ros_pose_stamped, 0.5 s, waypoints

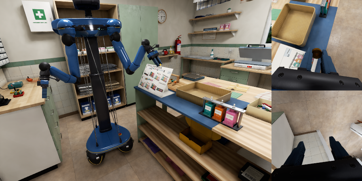R 326 -472 181, 22 -23 -95, 96 20 18, 69. L 500 469 332, 52 31 -80, 25 -95 -21, 26. Base. Camera 1488 -206 555, -85 37 -36, 42 91 -5
right_pose: {position: {x: 0.3261, y: -0.4719, z: 0.1805}, orientation: {x: 0.633, y: 0.757, z: -0.018, w: 0.162}}
right_gripper: {position: 0.0687}
left_pose: {position: {x: 0.4999, y: 0.4694, z: 0.3319}, orientation: {x: -0.943, y: -0.087, z: -0.288, w: 0.139}}
left_gripper: {position: 0.0262}
base: {forward: 0.0000, left: 0.0000, turn_left: 0.000}

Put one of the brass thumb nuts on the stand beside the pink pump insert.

right_pose: {position: {x: 0.3262, y: -0.4714, z: 0.1807}, orientation: {x: 0.633, y: 0.757, z: -0.018, w: 0.162}}
left_pose: {position: {x: 0.5000, y: 0.4701, z: 0.3317}, orientation: {x: -0.943, y: -0.088, z: -0.288, w: 0.138}}
left_gripper: {position: 0.0004}
base: {forward: 0.0779, left: 0.0262, turn_left: -0.010}
